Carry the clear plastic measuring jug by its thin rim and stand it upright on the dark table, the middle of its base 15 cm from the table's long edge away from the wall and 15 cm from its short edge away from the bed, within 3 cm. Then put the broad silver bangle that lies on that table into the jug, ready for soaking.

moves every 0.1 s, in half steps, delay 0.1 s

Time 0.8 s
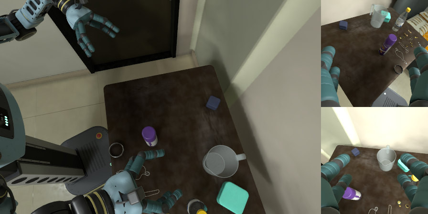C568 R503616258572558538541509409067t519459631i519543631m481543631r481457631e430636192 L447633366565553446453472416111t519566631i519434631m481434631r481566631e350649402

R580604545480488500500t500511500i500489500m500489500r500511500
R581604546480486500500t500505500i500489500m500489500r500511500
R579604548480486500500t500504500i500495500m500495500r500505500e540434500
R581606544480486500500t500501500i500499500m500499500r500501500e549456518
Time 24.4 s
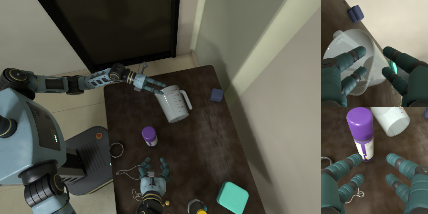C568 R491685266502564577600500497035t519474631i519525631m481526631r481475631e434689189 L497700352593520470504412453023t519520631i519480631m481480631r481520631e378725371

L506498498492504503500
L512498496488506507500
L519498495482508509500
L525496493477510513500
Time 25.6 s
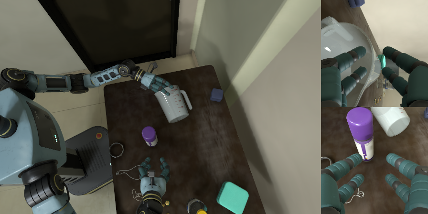C568 R491685266502564577600500497035t519474631i519525631m481526631r481475631e434689189 L505701349587523456513404475023t519520631i519480631m481480631r481520631e386718370

Lt500494500i500505500m500506500r500494500
L499500498
Lt500494500i500505500m500506500
L499500496t500494500i500505500m500506500r500494500
Lt500494500i500505500m500506500r500494500
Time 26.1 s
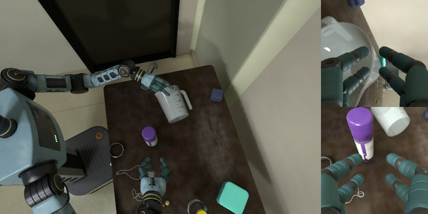C568 R491685266502564577600500497035t519474631i519525631m481526631r481475631e434689189 L505701349587523456513404475011t519513631i519485631m481486631r481514631e386718370

Lt500494500i500505500m500506500r500494500
Lt500494500i500505500m500506500r500494500
Lt500495500i500501500m500506500r500494500
Lt500498498i500504498m500503498r500496498
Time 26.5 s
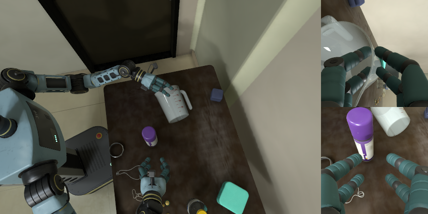C568 R491685266502564577600500497035t519474631i519525631m481526631r481475631e434689189 L505701349587523456513404475001t519506632i519488632m481492632r481509632e386718369

Lt500495497i500511495m500510495r500490495
Lt500490494i500518491m500517490r500483490
Lt500489494i500520490m500519489r500481489
Lm500518490r500482490
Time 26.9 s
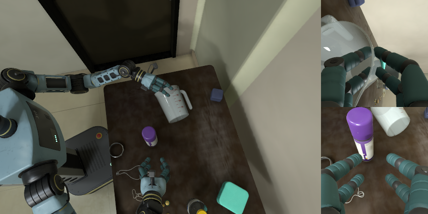C568 R491685266502564577600500497035t519474631i519525631m481526631r481475631e434689189 L505701349587523456513404475000t519504630i519490631m481493631r481507631e386718369

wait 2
L494494502503500500500
L487488503507502502500
L478476504511502504500e502494509
L466462506518504507500e502488516
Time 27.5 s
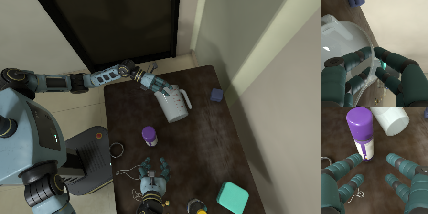C568 R491685266502564577600500497035t519474631i519525631m481526631r481475631e434689189 L504700349586525457514405472000t519505630i519490631m481493631r481507631e386718370

L458448507524504509500
L448440507531506511500
L445436507535508513500
L442438507537512512500i500517492r500483491
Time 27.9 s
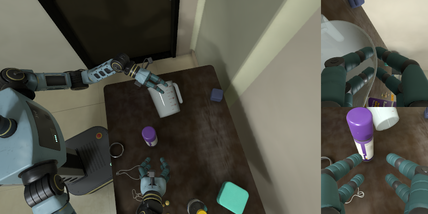C568 R491685266502564577600500497035t519474631i519525631m481526631r481475631e434689189 L496692350584537459518412457000t519506630i519491630m481493630r481507630e387714376

L442442504537514512500
L444450503536514510500
L446460501536514510500
L448470497537514509500
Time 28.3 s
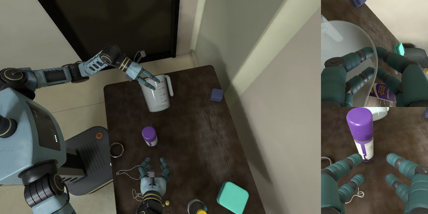C568 R491685266502564577600500497035t519474631i519525631m481526631r481475631e434689189 L487684351578550463520424438000t519506630i519491630m481493630r481507631e389707382

L449478496537516509500e509468521
L450482493537518509500
L450486490536518508500
L451488489538518506500
